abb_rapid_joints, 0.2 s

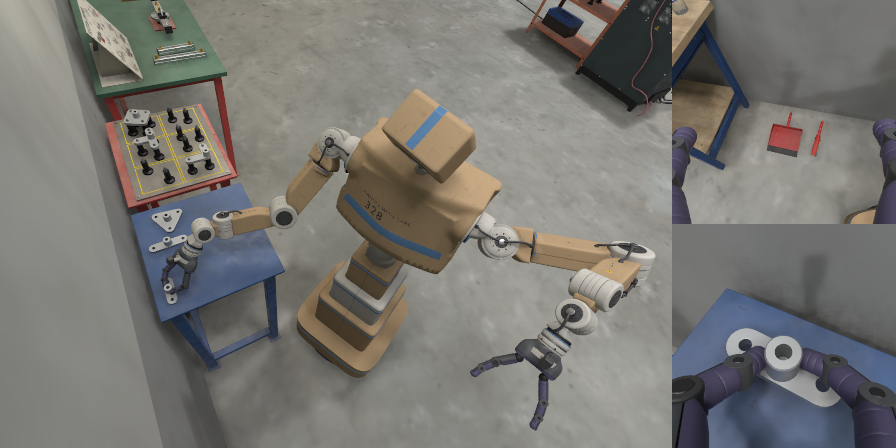R joints 39 5 49 57 -17 -52 57, 612 -492 28, 75 -2 -66, -3 -100 0, 18, tips 0 -18 145, 0 16 146. L joints 53 116 -25 135 -53 6 -149, 368 455 368, 78 -7 -63, -15 -99 -7, 126, tips 0 75 146, 0 -74 147. Torso joints 566. Base. Camera 747 132 1171, -52 -25 -82, -59 80 12
T_ROB_R: MoveAbsJ [39.4,5.4,48.8,57.4,-17.0,-52.5,56.6], vmax, fine, tool0;
T_ROB_R: g_MoveTo 18.1;
T_ROB_R: Set_thumb [0.0,-18.4,144.9];
T_ROB_R: Set_index [0.0,16.3,145.6];
T_ROB_L: MoveAbsJ [53.1,115.7,-25.3,134.6,-52.9,6.4,-149.3], vmax, fine, tool0;
T_ROB_L: g_MoveTo 126.1;
T_ROB_L: Set_thumb [0.0,74.6,146.0];
T_ROB_L: Set_index [0.0,-74.1,146.5];
Set_torso [566.4];
Set_base [0.0,0.0,0.0];

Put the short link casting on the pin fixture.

T_ROB_R: MoveAbsJ [39.5,4.7,48.8,61.0,-17.3,-55.7,57.4], vmax, fine, tool0;
T_ROB_R: g_MoveTo 3.5;
T_ROB_R: Set_thumb [0.0,2.2,135.5];
T_ROB_R: Set_index [0.0,-13.8,130.1];
T_ROB_L: MoveAbsJ [53.2,115.7,-25.4,134.6,-52.9,6.4,-149.3], vmax, fine, tool0;
